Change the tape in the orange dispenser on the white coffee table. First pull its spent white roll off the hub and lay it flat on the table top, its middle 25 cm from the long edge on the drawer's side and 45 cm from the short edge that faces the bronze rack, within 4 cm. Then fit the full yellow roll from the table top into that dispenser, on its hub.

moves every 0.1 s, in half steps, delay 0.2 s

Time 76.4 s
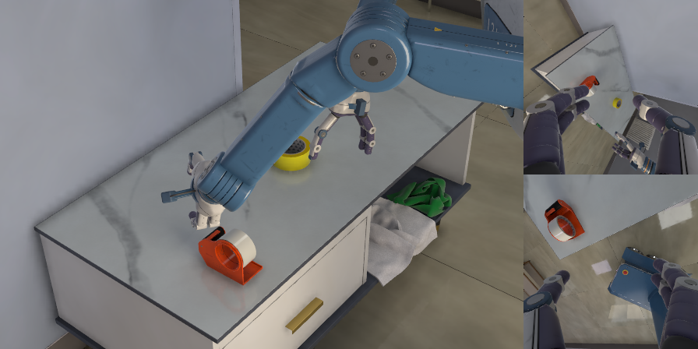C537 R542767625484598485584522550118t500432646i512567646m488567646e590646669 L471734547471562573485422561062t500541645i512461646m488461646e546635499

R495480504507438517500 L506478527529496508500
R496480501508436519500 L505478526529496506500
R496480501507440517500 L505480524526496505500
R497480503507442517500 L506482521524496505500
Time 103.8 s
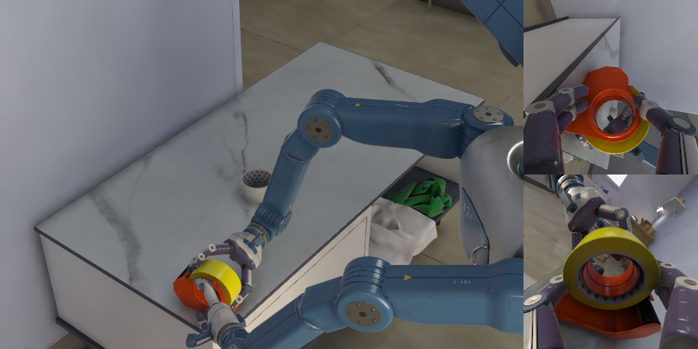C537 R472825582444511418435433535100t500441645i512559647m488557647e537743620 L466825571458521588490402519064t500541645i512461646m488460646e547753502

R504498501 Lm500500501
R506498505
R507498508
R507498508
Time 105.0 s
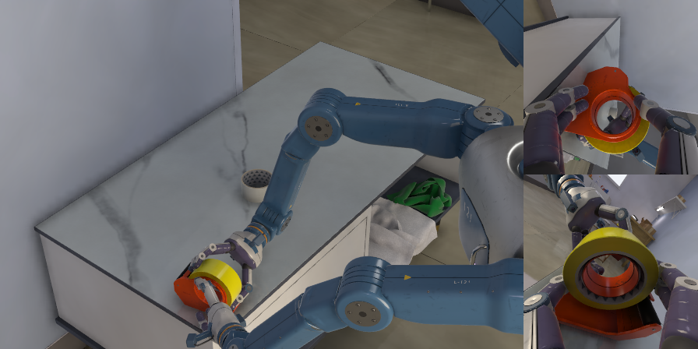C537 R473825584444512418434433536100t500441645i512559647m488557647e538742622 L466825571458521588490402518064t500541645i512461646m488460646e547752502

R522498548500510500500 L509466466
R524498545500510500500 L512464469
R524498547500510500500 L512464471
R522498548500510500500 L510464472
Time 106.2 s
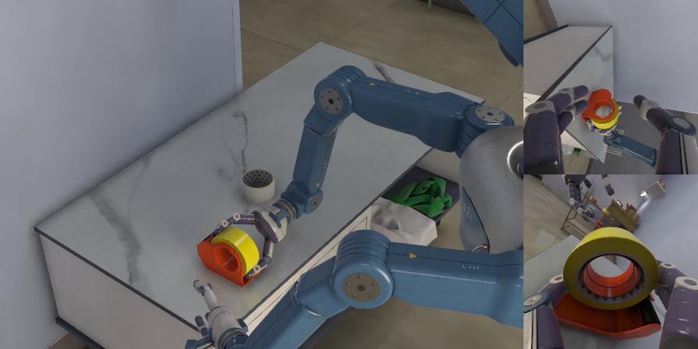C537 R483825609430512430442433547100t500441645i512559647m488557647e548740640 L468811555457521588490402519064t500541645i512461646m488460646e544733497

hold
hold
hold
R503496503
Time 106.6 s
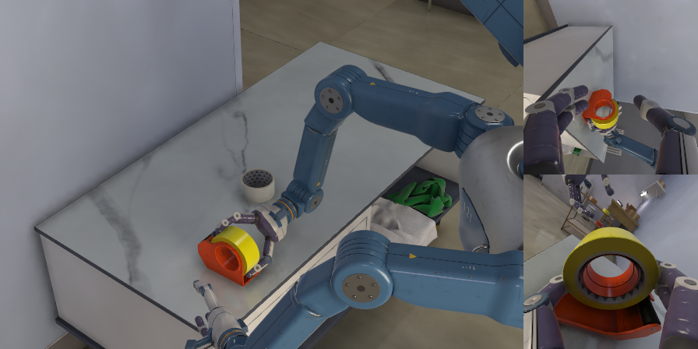C537 R483825609430512430442433547100t500441645i512559647m488557647e548740641 L468811555457521588490402519064t500541645i512461646m488460646e544733497

hold
hold
hold
Rt500518501i500484501m500484501
Rt500501500i500500501m500500501
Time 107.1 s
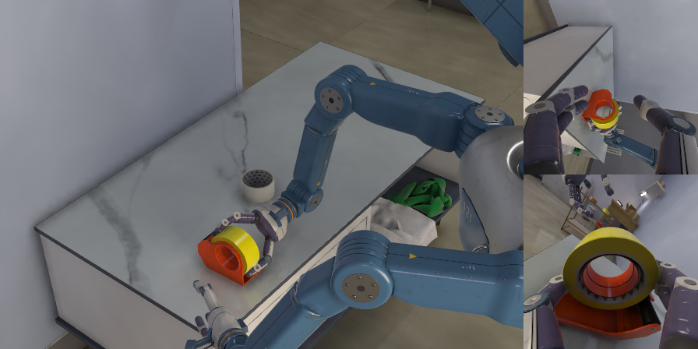C537 R483825609430512430442433547100t500441645i512559647m488557647e548740641 L468811555457521588490402519064t500541645i512461646m488460646e544733497

Rt500498500i500502500m500502500
Rt500496500i500504500m500504500
Rt500490500i500510500m500510500
Rt500489500i500512500m500512500
Rt500493500i500506500
Rm500503500
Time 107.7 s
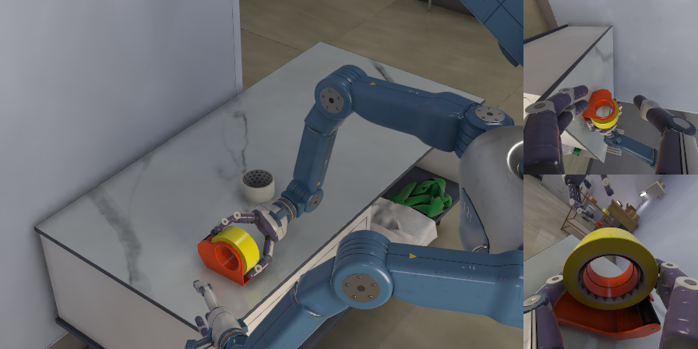C537 R483825609430512430442433547112t500434645i512565647m488563647e548740641 L468811555457521588490402519064t500541645i512461646m488460646e544733497

hold
hold
hold
hold
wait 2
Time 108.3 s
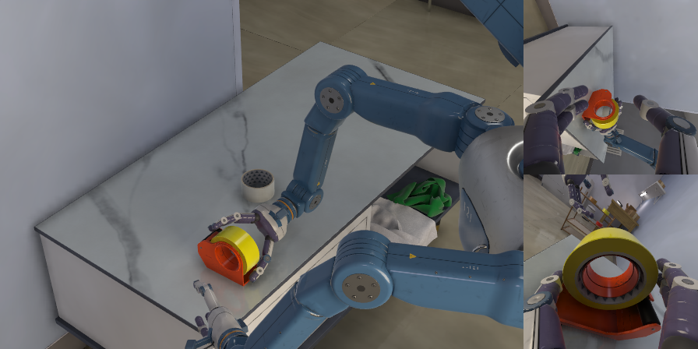C537 R483825609430512430442433547126t500427645i512571647m488571647e548740641 L468811555457521588490402519064t500541645i512461646m488460646e544733497

R509496508
R518496520
R531494535
R542490550
R542474552
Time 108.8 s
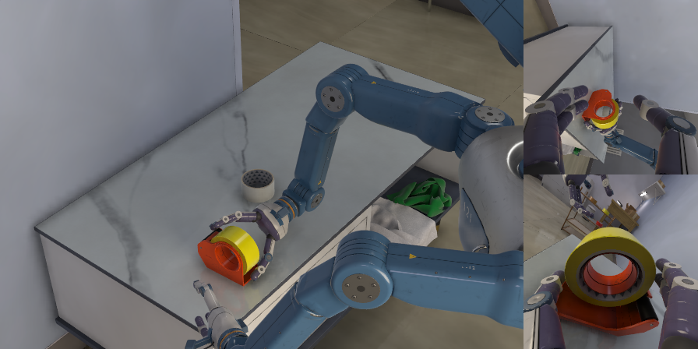C537 R485825611430512430442433547126t500427645i512571647m488571647e550740642 L468811555457521588490402519064t500541645i512461646m488460646e544733497

R536452546
R532442537
R527442529
R521452523
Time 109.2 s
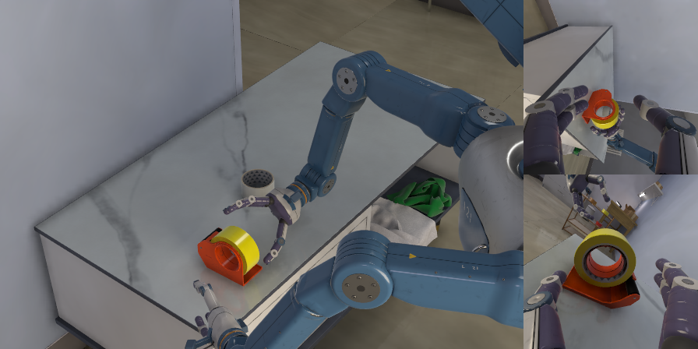C537 R492820621430512430442433547126t500427645i512571647m488571647e561736654 L468811555457521588490402519064t500541645i512461646m488460646e544733497

R518462518
R514472513499500502500
hold
R507490504500500500500
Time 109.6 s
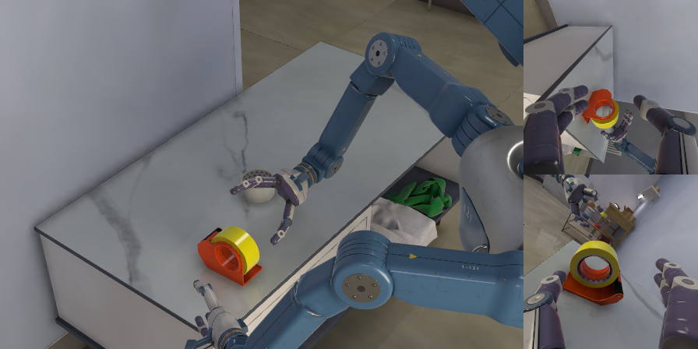C537 R496811626429512430442433547126t500427645i512571647m488571647e579733665 L468811555457521588490402518064t500541645i512461646m488460646e544733497

hold
hold
hold
hold
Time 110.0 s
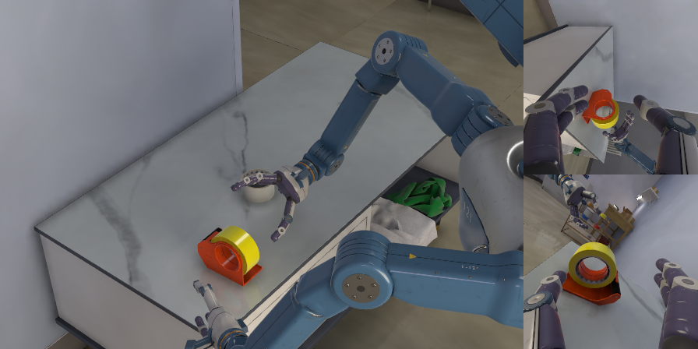C537 R496810626429511430443433547126t500427645i512571647m488571647e582733666 L468811555457521588490402519064t500541645i512461646m488460646e544733497

hold
hold
hold
hold
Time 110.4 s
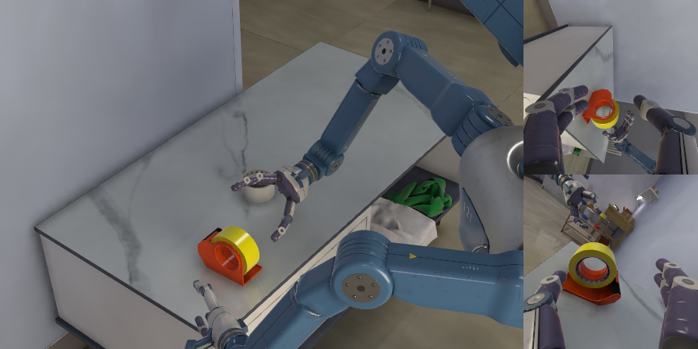C537 R496810626429511430443433547126t500427645i512571647m488571647e581733666 L468811555457521588490402519064t500541645i512461646m488460646e544733497

hold
hold
hold
hold
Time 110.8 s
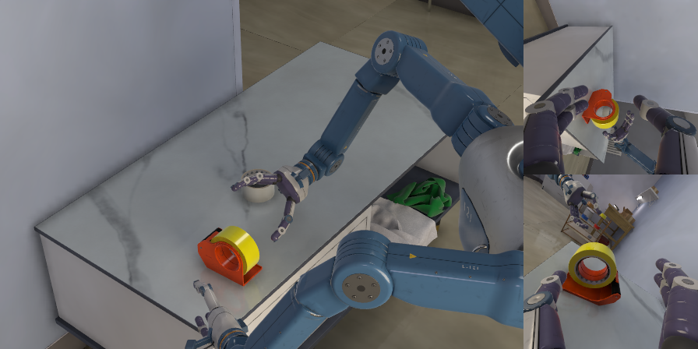C537 R496810626429511430443433547126t500427645i512571647m488571647e581733666 L468811555457521588490402519064t500541645i512461646m488460646e544733497

done
